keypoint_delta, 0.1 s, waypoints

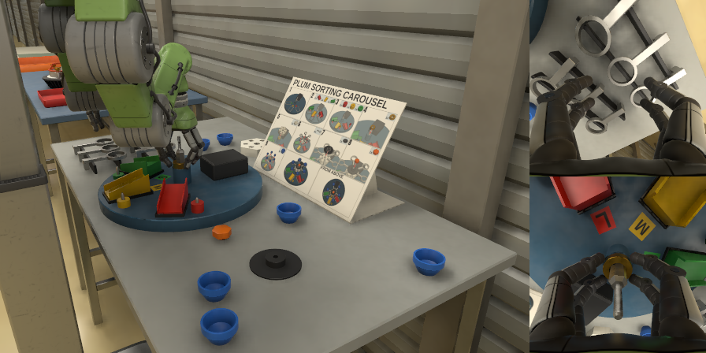R -222 399 1062, 0 100 0, -95 0 31, 35, tips 19 -25 146, 18 25 146, -18 24 146, -18 -25 146. L -495 386 1344, 0 100 0, -99 0 17, 72, tips 18 44 146, 18 -44 147, -18 -44 146, -18 44 147. Base. Camera 489, 0 39 92, 100 0 0

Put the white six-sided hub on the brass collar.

R500500500515500495485501505t500493500i500508500m500509500r500491500 L499500499497499502506499498t500500500i500500500m500499500r500501500 B500500500
